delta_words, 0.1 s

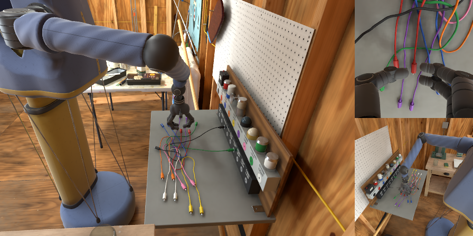R 31 797 1123, 7 100 6, -100 7 -1, 21, tips 0 -22 158, 15 21 160, -15 21 160. Base. Camera 837, 1 54 84, 100 -1 0

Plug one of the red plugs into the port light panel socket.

R right 1 down 19 near 5 cw 1 tipright 1 open 1t500500500i500500500m500500500 B500500500
